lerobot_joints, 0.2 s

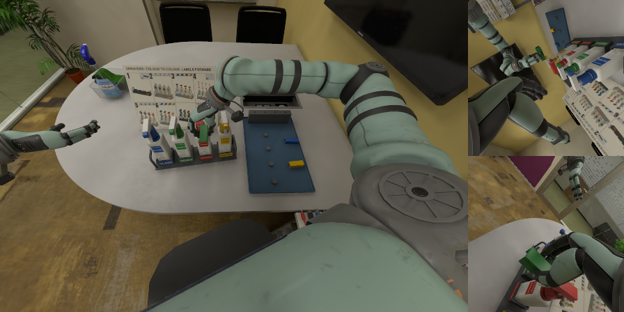R joints 73 61 -63 116 106 -64 16, 435 -85 274, -1 -1 -100, 34 94 -1, 20, tips 13 23 104, 20 56 105, 6 56 105. L joints 31 71 -22 110 132 -41 -113, 520 218 340, 87 -35 -35, 38 93 0, 73, tips 13 3 104, 18 -82 105, 3 -82 105. Torso joints 285. Base. Head -24 53. Camera 103 -29 650, 49 -24 -84, -40 -92 3
{"right_j1.pos": 73.0, "right_j2.pos": 61.4, "right_j3.pos": -62.7, "right_j4.pos": 115.6, "right_j5.pos": 105.6, "right_j6.pos": -64.0, "right_j7.pos": 15.9, "right_grip.pos": 25, "right_thumb_x.pos": 13.1, "right_thumb_y.pos": 23.5, "right_thumb_z.pos": 104.3, "right_index_x.pos": 20.1, "right_index_y.pos": 56.1, "right_index_z.pos": 105.3, "right_middle_x.pos": 5.8, "right_middle_y.pos": 56.1, "right_middle_z.pos": 105.1, "left_j1.pos": 31.1, "left_j2.pos": 71.1, "left_j3.pos": -21.5, "left_j4.pos": 110.1, "left_j5.pos": 132.3, "left_j6.pos": -41.4, "left_j7.pos": -113.3, "left_grip.pos": 91, "left_thumb_x.pos": 13.1, "left_thumb_y.pos": 3.5, "left_thumb_z.pos": 104.4, "left_index_x.pos": 17.7, "left_index_y.pos": -82.1, "left_index_z.pos": 105.1, "left_middle_x.pos": 3.4, "left_middle_y.pos": -82.4, "left_middle_z.pos": 105.1, "t1.pos": 284.8, "forward.pos": 0.0, "left.pos": 0.0, "turn_left.pos": 0.0, "pan.pos": -23.7, "tilt.pos": 52.6}

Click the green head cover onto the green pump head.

{"right_j1.pos": 76.9, "right_j2.pos": 52.4, "right_j3.pos": -63.4, "right_j4.pos": 103.5, "right_j5.pos": 107.4, "right_j6.pos": -66.0, "right_j7.pos": 12.7, "right_grip.pos": 7, "right_thumb_x.pos": 14.3, "right_thumb_y.pos": 40.8, "right_thumb_z.pos": 99.1, "right_index_x.pos": 19.0, "right_index_y.pos": 47.5, "right_index_z.pos": 103.1, "right_middle_x.pos": 5.2, "right_middle_y.pos": 47.2, "right_middle_z.pos": 101.9, "left_j1.pos": 31.1, "left_j2.pos": 71.0, "left_j3.pos": -21.5, "left_j4.pos": 110.1, "left_j5.pos": 132.4, "left_j6.pos": -41.5, "left_j7.pos": -113.3, "left_grip.pos": 91, "left_thumb_x.pos": 13.1, "left_thumb_y.pos": 3.4, "left_thumb_z.pos": 104.4, "left_index_x.pos": 17.7, "left_index_y.pos": -82.5, "left_index_z.pos": 105.2, "left_middle_x.pos": 3.2, "left_middle_y.pos": -83.0, "left_middle_z.pos": 105.1, "t1.pos": 284.8, "forward.pos": 0.1, "left.pos": -0.1, "turn_left.pos": 0.0, "pan.pos": -23.7, "tilt.pos": 52.6}
